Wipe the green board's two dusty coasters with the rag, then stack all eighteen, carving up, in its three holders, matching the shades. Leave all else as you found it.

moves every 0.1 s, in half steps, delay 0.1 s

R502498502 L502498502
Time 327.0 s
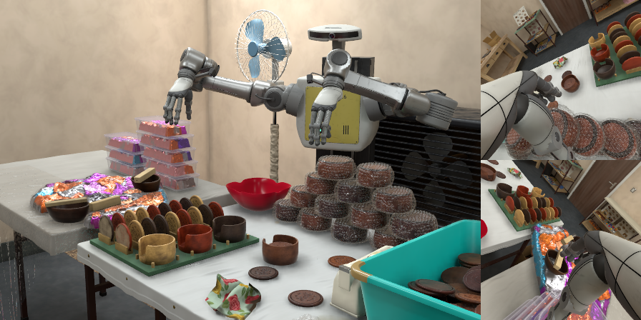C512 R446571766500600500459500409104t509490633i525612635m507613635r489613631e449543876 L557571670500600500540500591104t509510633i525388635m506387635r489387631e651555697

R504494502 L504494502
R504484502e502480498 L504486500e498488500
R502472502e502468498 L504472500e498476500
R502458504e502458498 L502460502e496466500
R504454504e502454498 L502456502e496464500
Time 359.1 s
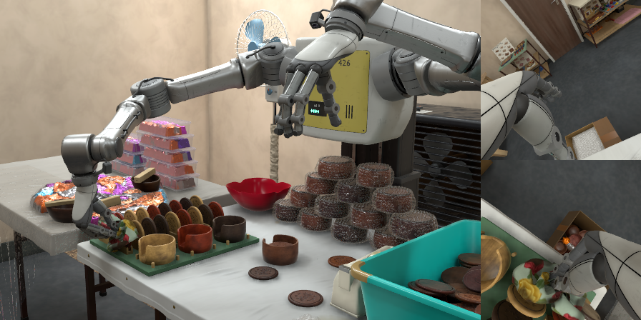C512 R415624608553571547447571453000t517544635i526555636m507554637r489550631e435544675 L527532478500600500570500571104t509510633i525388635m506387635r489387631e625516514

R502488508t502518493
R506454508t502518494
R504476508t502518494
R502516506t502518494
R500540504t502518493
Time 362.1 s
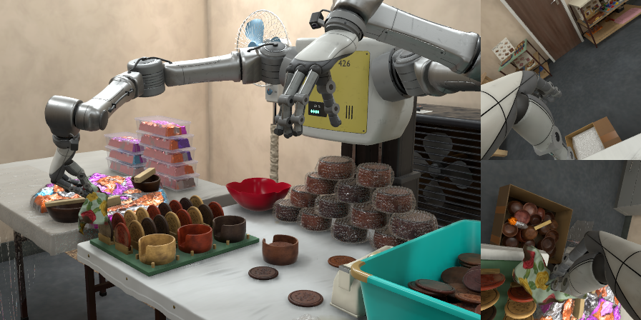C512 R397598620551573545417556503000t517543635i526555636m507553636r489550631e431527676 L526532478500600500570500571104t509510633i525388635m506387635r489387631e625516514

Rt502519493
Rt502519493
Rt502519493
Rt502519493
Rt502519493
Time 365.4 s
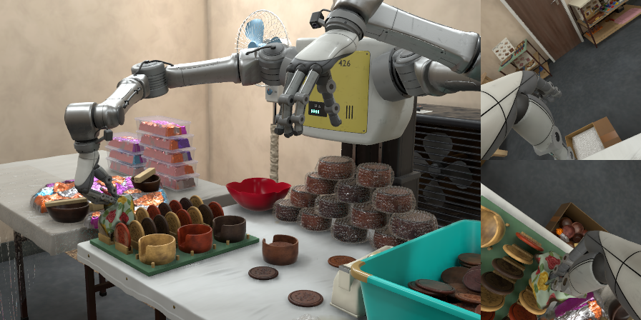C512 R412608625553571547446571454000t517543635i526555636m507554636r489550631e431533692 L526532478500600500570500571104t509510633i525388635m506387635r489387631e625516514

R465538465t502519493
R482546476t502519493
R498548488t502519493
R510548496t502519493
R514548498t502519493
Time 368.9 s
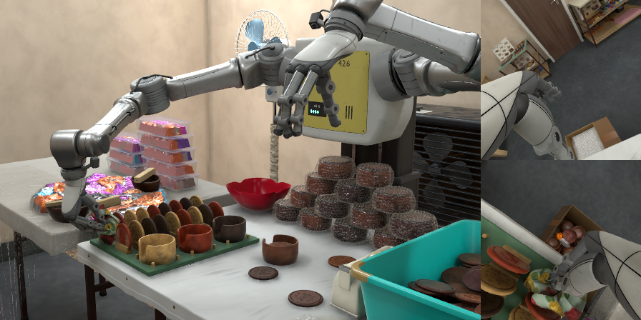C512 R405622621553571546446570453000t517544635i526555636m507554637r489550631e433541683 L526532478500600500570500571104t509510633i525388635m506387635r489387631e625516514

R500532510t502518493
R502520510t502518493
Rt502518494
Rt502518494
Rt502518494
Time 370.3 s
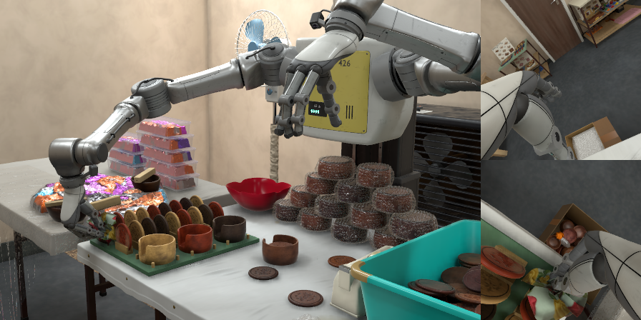C512 R404627621553571547447571454000t517544635i526555636m507554637r489550631e433543682 L526532478500600500570500571104t509510633i525388635m506387635r489387631e625516514

R506454512t502518494
R504476512t502518494
R500514510t502518494
R498536508t502518493
R498534510t502518493
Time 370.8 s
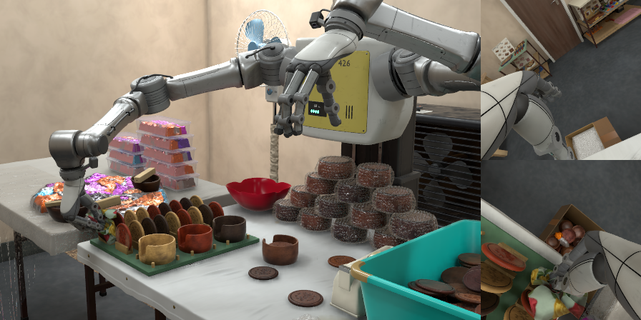C512 R403624622553571547447571454000t517544635i526555636m507554637r489550631e433543683 L526532478500600500570500571104t509510633i525388635m506387635r489387631e625516514

R502494510t502518493
R506458512t502518493
R504474510t502518494
R500510510t502518494
R498534508t502518494
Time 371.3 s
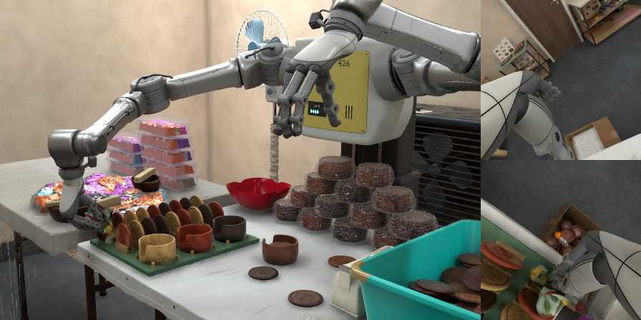C512 R403622623553571547446570453000t517544635i526555636m507554637r489550631e433542685 L526532478500600500570500571104t509510633i525388635m506387635r489387631e625516514

R498534508t502518493
R502496510t502518493e500494500
R506460512t502518493e492474512
R504478512t502518493
R500512510t502518494
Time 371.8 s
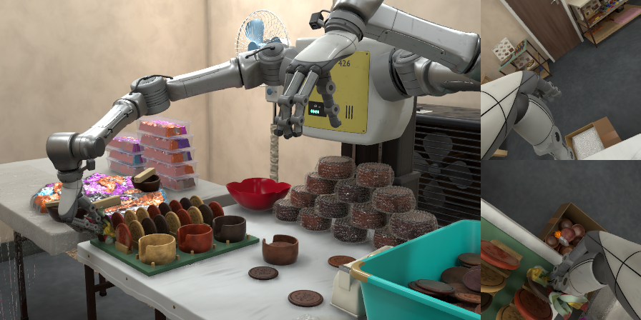C512 R402622624553571547447571454000t517544635i526555636m507554637r489550631e432540686 L526532478500600500570500571104t509510633i525388635m506387635r489387631e625516514

R498534508t502518494
R500534508t502518494
R504496508t502518493
R508460508t502518493
R506474508t502517493
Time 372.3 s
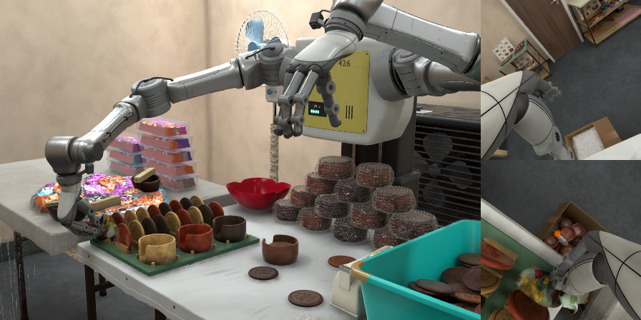C512 R401624625553570547447571454000t517545635i526556636m507554637r489550631e432541686 L526532478500600500570500571104t509510633i525388635m506387635r489387631e625516514

R500510508t502517493
R498536506t502518494
R500534506t502518494
R504492508t502518494
R506454508t502518493
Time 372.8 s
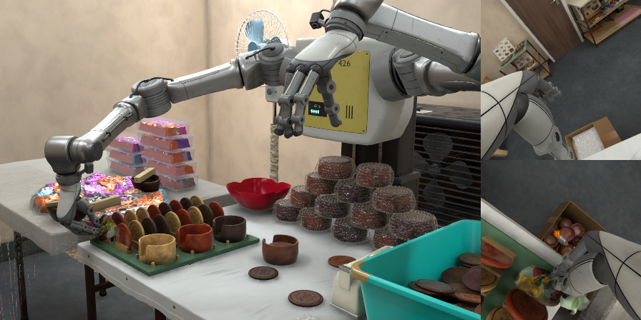C512 R400627626553570547447571454000t517545635i526556636m507554637r489550631e433543685 L526532478500600500570500571104t509510633i525388635m506387635r489387631e625516514

R504472508t502517493
R502514506t502517493e502506482
R500536504t502518494
R500532504t502518494
R504494506t502518494
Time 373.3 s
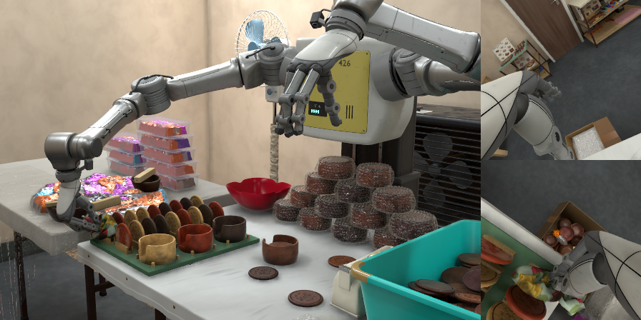C512 R399626626553570547447571454000t517544635i526555636m507554636r489550631e433543684 L526532478500600500570500571104t509510633i525388635m506387635r489387631e625516514

R506460508t502518493
R504476506t502517493
R502512504t502517493
R502532504t502518494
R502528502t502518494
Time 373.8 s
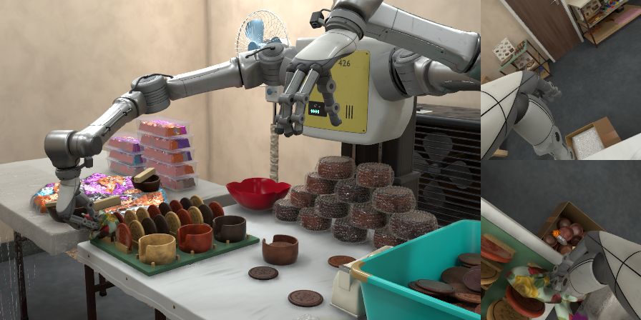C512 R399625627553571547447571454000t517544635i526555636m507554636r489550631e433542685 L527532478500600500570500572104t509510633i525388635m506387635r489387631e625516514

R498490496t502518494
R494448490500502502500t502518493
R484426496504510508500t502518493
R476430506512516512500t502518493
R472448517514520514500t502518494
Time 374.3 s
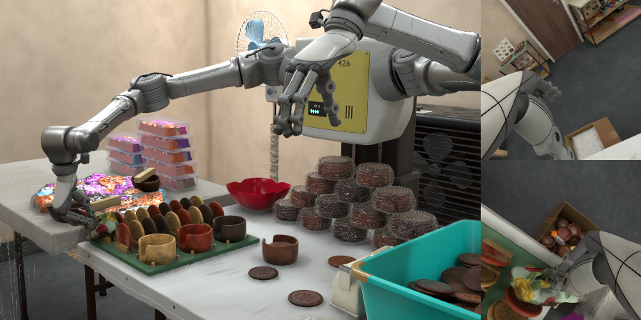C512 R396616626553571546442570458000t517544635i526555636m507554637r489550631e432537685 L526532478500600500570500571104t509510633i525388635m506387635r489387631e625516514

R470462523516524516500t502518494
R470468525516524516500t502518494
R472470525516524516500t502518493e500480486
R474470526516524518500t502518493
R474470526516522518500t502518493
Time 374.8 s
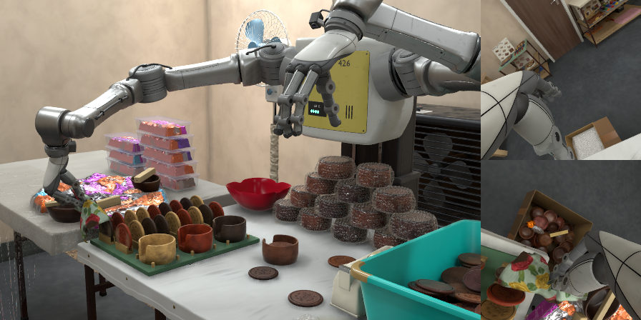C512 R388607632553572545426565483000t517544635i526556636m507554637r489550631e431530685 L526532478500600500570500571104t509510633i525388635m506387635r489387631e625516514

R472472527516522516500t502518493
R474472524516522516500t502518493
R486482516510514510500t502518493
R496492506504504504500t502518494
Rt502518494
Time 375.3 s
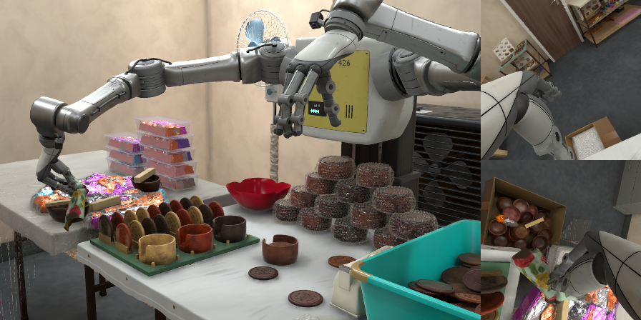C512 R382601637552573544417556504000t517544635i526555636m507554636r489550631e431528683 L526532478500600500570500571104t509510633i525388635m506387635r489387631e625516514

Rt502518494
R504500502t502518493
Rt502518493
R502498502t502518493
Rt502518493
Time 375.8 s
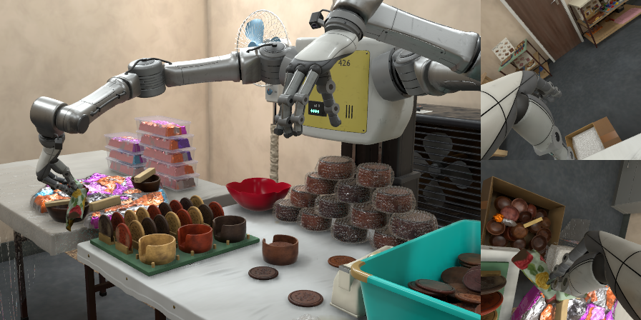C512 R382601637551573545417556504000t517544635i526555636m507554637r489550631e431528683 L526532478500600500570500571104t509510633i525388635m506387635r489387631e625516514

Rt502518494
Rt502518494
Rt502518494
Rt502518493
Rt502518493
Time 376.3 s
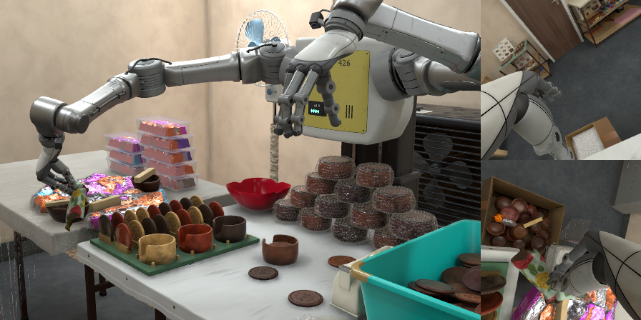C512 R382601637551573545417556504000t517544635i526556636m507554637r489550631e431528683 L526532478500600500570500571104t509510633i525388635m506387635r489387631e625516514

Rt502518493
R506498502t502518494
R524496496494492494500t502518494
R548496489488482486500t502518494
R562494485484476484500t502518493
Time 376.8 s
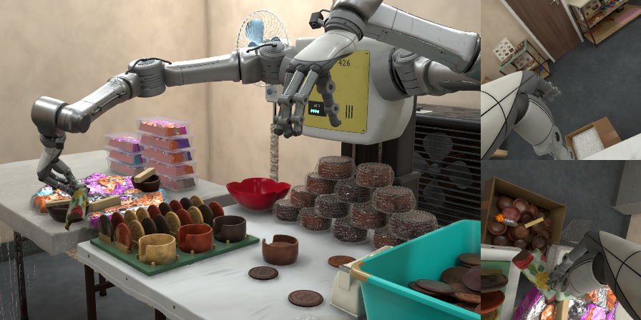C512 R385601636551573545419558498000t517544635i526556636m507554637r489550631e430528687 L526532478500600500570500571104t509510633i525388635m506387635r489387631e625516514

R568494483484474482500t502518493
R570494481482474480500t502518493
R570496481482476480500t502518493e498496518
R568498483482476480500t502518494
R566500483482476480500t502518494
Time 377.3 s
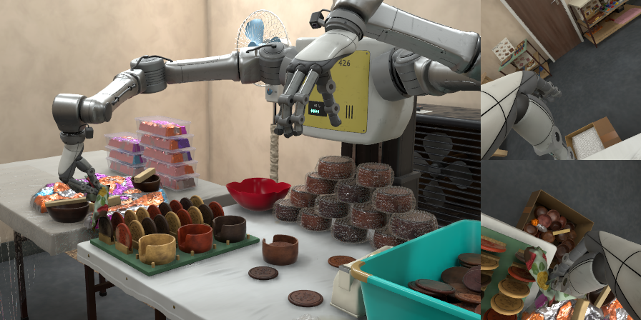C512 R403600631552572546432568471000t517544635i526555636m507554637r489550631e430526696 L526532478500600500570500571104t509510633i525388635m506387635r489387631e625516514

R558524483486478482500t502518494
R540550481488482486500t502518493
R503554470492490490500t502518493
R467544459t502518493
R461542461t502518493
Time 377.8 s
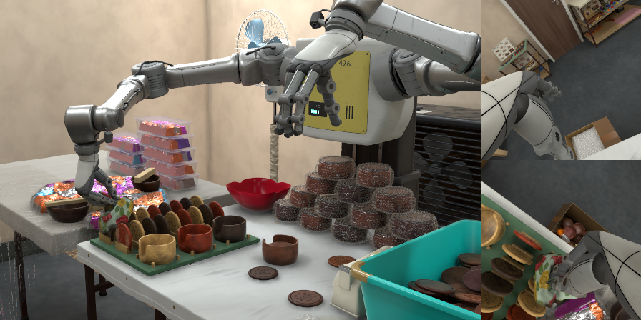C512 R411609624554570547447571454000t517544635i526555636m507554637r489550631e431534690 L526532478500600500570500572104t509510633i525388635m506387635r489387631e625516514

R473546472t502518494
R494548486t502518494
R508550496t502518494
R512550500t502518493
R512542498t502518493
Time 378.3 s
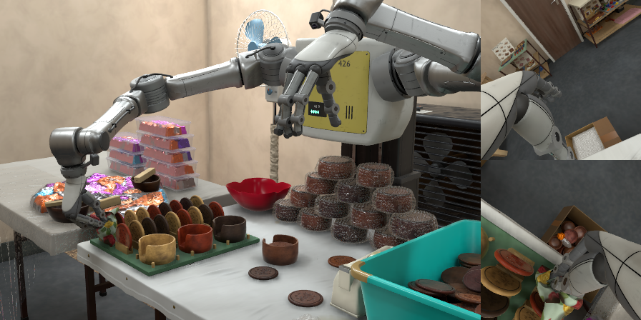C512 R407622618554570547447571454000t517544635i526555636m507554637r489550631e433542682 L526532478500600500570500571104t509510633i525388635m506387635r489387631e625516514

R512504502t502518493e500498494
R510464506t502518494
R508474506t502518494
R506510504t502518494
R504534502t502517493
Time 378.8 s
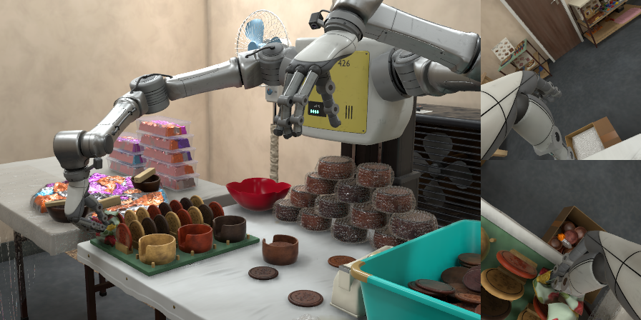C512 R408622618553571546446570454000t517545635i526556636m507554637r489550631e433541682 L526532478500600500570500571104t509510633i525388635m506387635r489387631e625516514

R504538504t502517493
R504498508t502517493
R506456510t502518494
R506468508t502518494
R504510504t502518494
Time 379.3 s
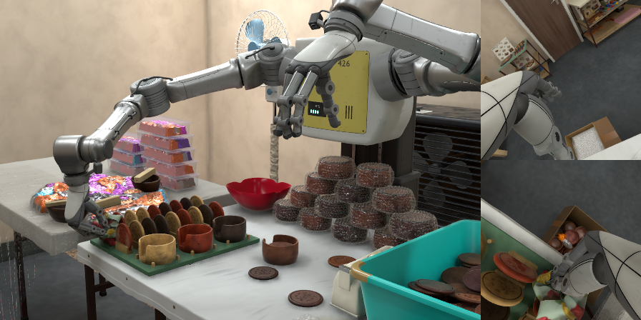C512 R408622618553571546446570454000t517544635i526555636m507554637r489550631e433541683 L526532478500600500570500571104t509510633i525388635m506387635r489387631e625516514

R504534502t502517493
R506536504t502517493
R506498506t502517493
R506458508t502518494
R506470508t502518494
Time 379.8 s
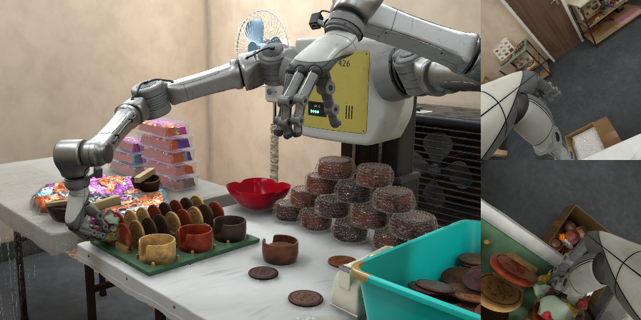C512 R408625617554571546447571454000t517544635i526555636m507554636r489550631e433542683 L526533478500600500570500571104t509510633i525388635m506387635r489387631e625516514

R504508504t502518494
R504532502t502517494
R504534504t502517493
R506498506t502517493e500496496
R508462508t502517493e492474504
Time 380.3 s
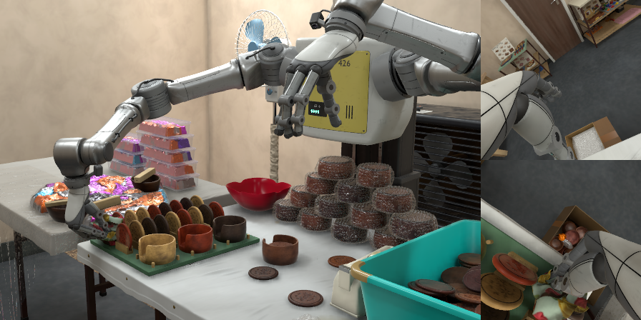C512 R408627617554570546447571454000t517545635i526556636m507554637r489550631e433543681 L526533478500600500570500571104t509510633i525388635m506387635r489387631e625516514

R506472506t502517494e496486498
R504508504t502517494
R504530502t502518494
R504532504t502518494
R504500506t502518494
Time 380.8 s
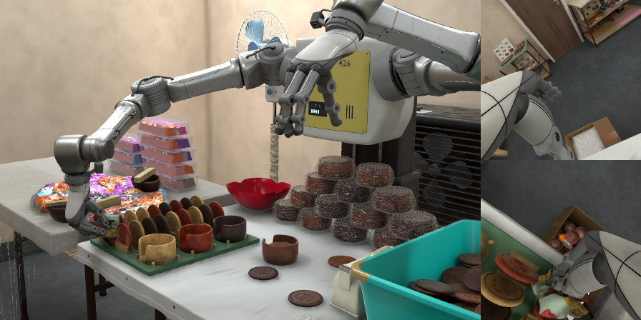C512 R408626617553571546447571454000t517545635i526556636m507554637r489550631e434543681 L526532478500600500570500571104t509510633i525388635m506387635r489387631e625516514

R506464508t502517494
R506474508t502517493
R504506504t502517494
R504526502t502517494
R504526504t502517494
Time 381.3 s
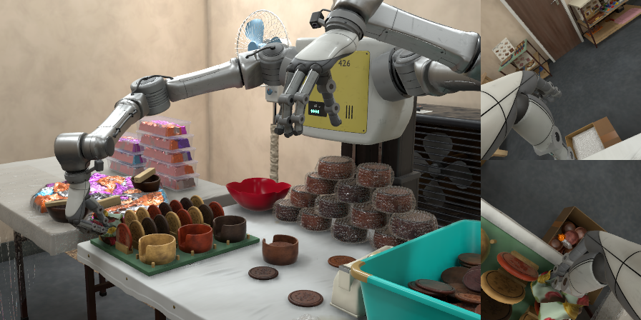C512 R408624617553571546446571454000t517545635i526556636m507554637r489550631e433543681 L527532478500600500570500572104t509510633i525388635m506387635r489387631e625516514

R504516504t502517494
Rt502517494
Rt502517494
Rt502517494
Rt502517494
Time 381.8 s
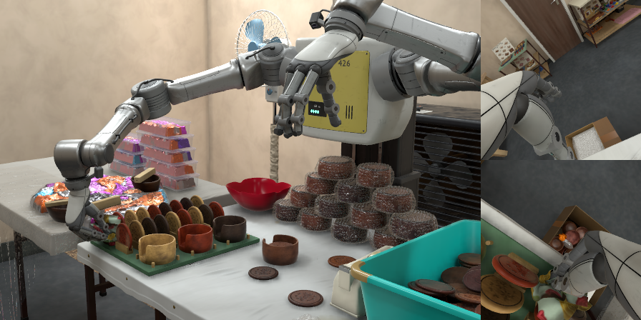C512 R408627617553571546447571454000t518545635i526556636m507554637r489550631e434544681 L526532478500600500570500571104t509510633i525388635m506387635r489387631e625516514

Rt502517494
Rt502517494
Rt502517494
Rt502517494
Rt502517494
Rt502517494
R504494506t502517494
R496466510t502517494
R484438514t502517494
R476442522t502517493
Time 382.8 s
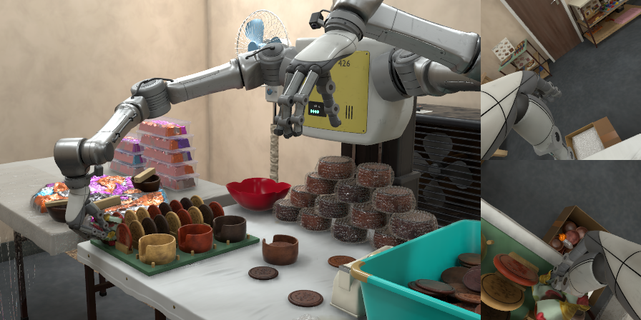C512 R407623617553571546446571454000t517545635i526556636m507554637r489550631e433540683 L526532478500600500570500571104t509510633i525388635m506387635r489387631e625516514

R473468529t502517493
R471494535t502517493
R477514534t502518494
R489542528t502518494e504518496
R500558520t502518494
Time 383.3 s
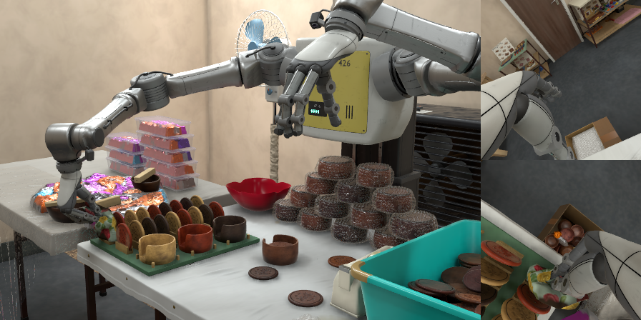C512 R400620625554571546447571454000t517544635i526555636m507554637r489550631e432540686 L526532478500600500570500571104t509510633i525388635m506387635r489387631e625516514

R504516512t502518493
R508470508t502517494
R508478508t502517494
R504514504t502517494
R502538502t502517494
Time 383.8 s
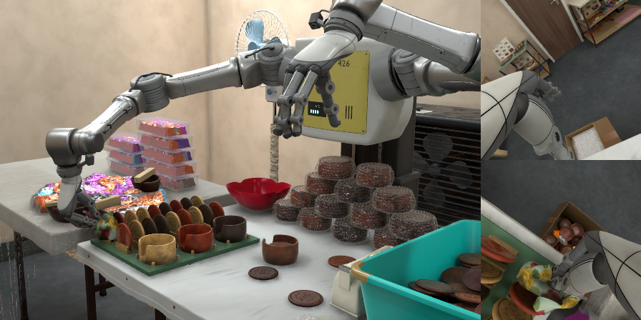C512 R400622627553571546446570454000t518545635i526556636m507554637r489550631e432541687 L526532478500600500570500571104t509510633i525388635m506387635r489387631e625516514

R504536504t502517494
R506494506t502517494
R508456508t502517494
R508472506t502517494
R506512504t502517494
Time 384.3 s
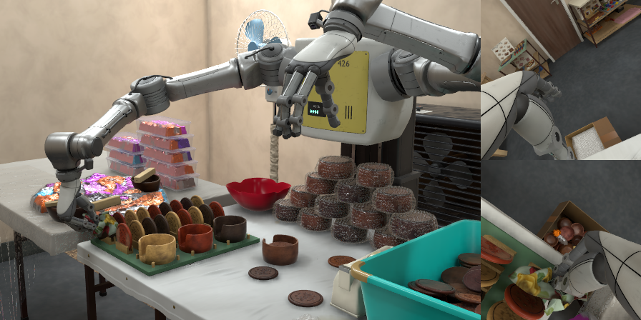C512 R400622627553571546446570454000t518545635i526556636m507554637r489550631e432540688 L526532478500600500570500571104t509510633i525388635m506387635r489387631e625516514

R504536502t502517494
R504534504t502517494
R506496504t502517494
R508460508t502517494e492472506
R506474506t502517494e496486498
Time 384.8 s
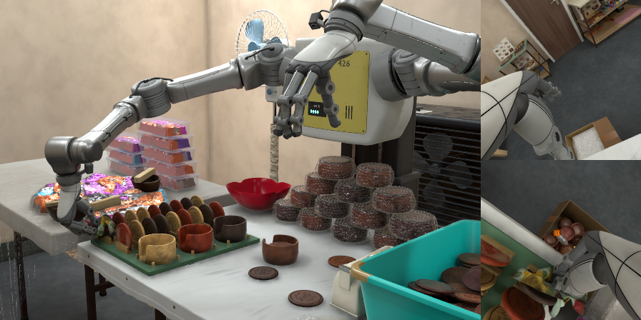C512 R400624627554571546447571454000t518545635i526556636m507554637r489550631e432540687 L526533478500600500570500571104t509510633i525388635m506387635r489387631e625516514

R504510504t502517494e504512486
R502532502t502517494
R502532504t502517494
R506496504t502517494
R508460506t502517494
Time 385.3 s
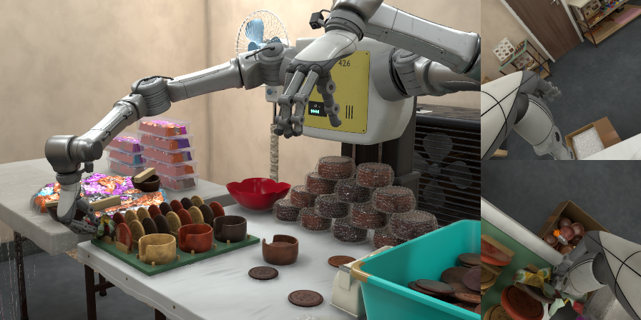C512 R400627627554570546447571454000t518545635i526556636m507555637r489550631e433542686 L526532478500600500570500571104t509510633i525388635m506387635r489387631e625516514

R506474506t502517494
R504510504t502517494
R502532502t502517494
R502530502t502517494
R506496504t502517494
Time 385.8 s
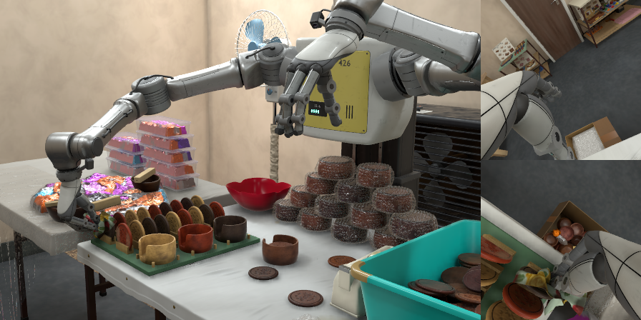C512 R400626627554571546447571454000t518545635i526556636m507555637r489550631e433543686 L526532478500600500570500571104t509510633i525388635m506387635r489387631e625516514

R506464506t502517494
R506478506t502517494
R504510504t502517494
R502530502t502517494
R500526502t502517494
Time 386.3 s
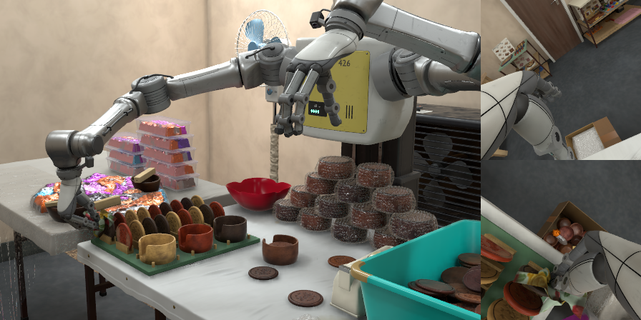C512 R400625628553571546446571454000t518545635i526556636m507555637r489550631e433542686 L527532478500600500570500572104t509510633i525388635m506387635r489387631e625516514

R498482494t502517494
R490436488502502502500t502517494e494466482
R478420496508512510500t502517494
R468428513514522516500t502517494
R464446523516526518500t502517494
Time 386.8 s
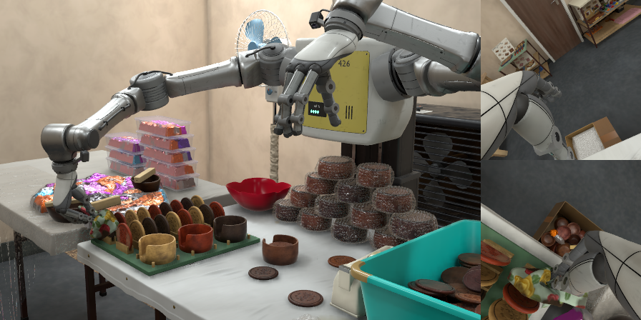C512 R396615627553571546441570460000t518545635i526556636m507554637r489550631e431535686 L526532478500600500570500571104t509510633i525388635m506387635r489387631e625516514

R465460529518526518500t502517493
R465466533520526520500t502517493
R467464533520528520500t502517494
R469464533518528520500t502517494
R469468529518524518500t502518494
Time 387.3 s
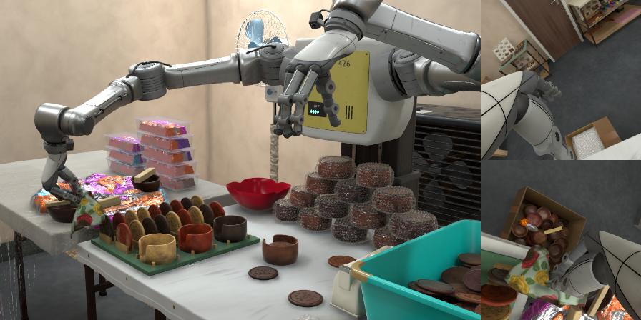C512 R386604634552573545422562490000t517544635i526556636m507554637r489550631e431529686 L526532478500600500570500571104t509510633i525388635m506387635r489387631e625516514

R480478518512514512500t502517493
R496492506504504504500t502517493
Rt502517493
Rt502518494
Rt502518494
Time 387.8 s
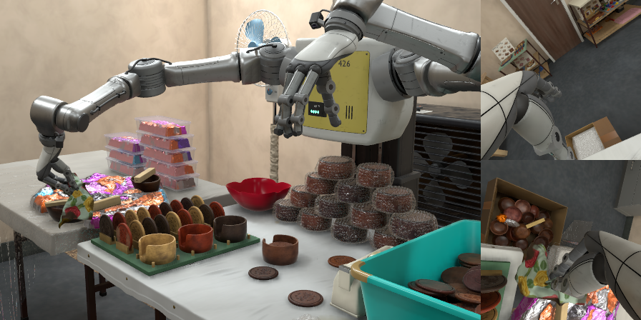C512 R382601637552573545418557501000t517544635i526555636m507553636r489550631e430528685 L526532478500600500570500571104t509510633i525388635m506387635r489387631e625516514

Rt502518494
Rt502518494
Rt502518493
Rt502518493
Rt502518493
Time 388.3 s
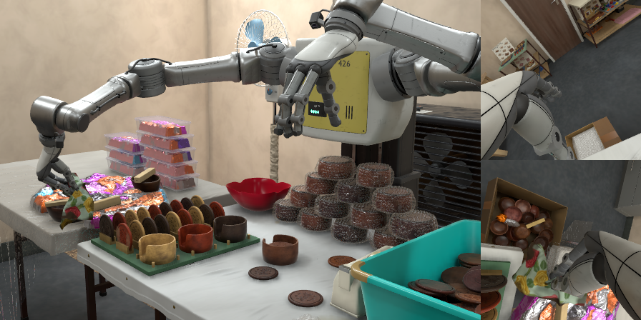C512 R382601637551573545418557501000t517544635i526556636m507554637r489550631e430528685 L526532478500600500570500571104t509510633i525388635m506387635r489387631e625516514

Rt502518493
Rt502518494
Rt502518494
Rt502518494
Rt502518493
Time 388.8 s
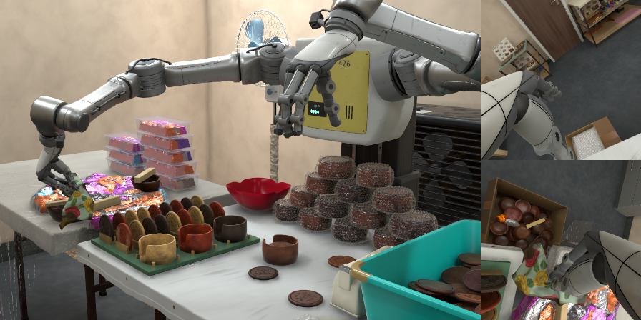C512 R382601637551573545418557501000t517544635i526556636m507554637r489550631e430528685 L526532478500600500570500571104t509510633i525388635m506387635r489387631e625516514

R520498494496496496500t502518493
R546496479492488492500t502518493
R571496467488482488500t502518493e498490514
R587494460486478484500t502518494e498492512
R595492456484476480500t502518494
